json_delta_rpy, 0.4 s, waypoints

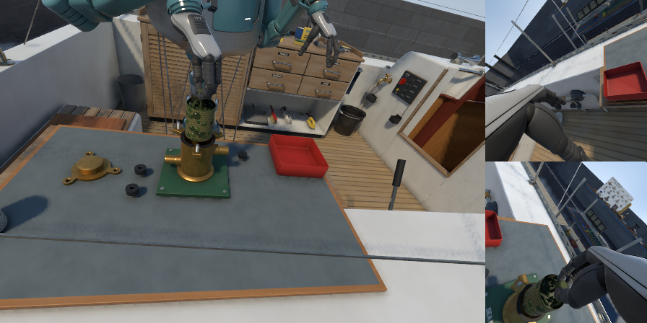R 371 -340 258, 0 0 -100, 98 -21 0, 9, tips 16 34 124, 24 59 125, 6 58 125. L 369 179 285, 0 0 -100, -100 0 0, 96, tips 15 12 123, 21 -106 124, 4 -106 125. Base. Camera 720 -654 464, -43 65 -63, 73 66 19

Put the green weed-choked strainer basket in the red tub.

{"right": {"position": {"x": 25.7, "y": 51.4, "z": 44.3}, "rotation": {"roll": -0.1, "pitch": -0.1, "yaw": 13.3}, "grip": 0.00, "thumb": {"thumb_x": 1.8, "thumb_y": 18.4, "thumb_z": -6.6}, "index": {"index_x": -2.0, "index_y": -9.3, "index_z": -3.3}, "middle": {"middle_x": -0.5, "middle_y": -8.6, "middle_z": -3.8}}, "left": {"position": {"x": 0.1, "y": 0.1, "z": 0.1}}, "base": {"forward": -0.1, "left": 0.0, "turn_left": 0.0}}
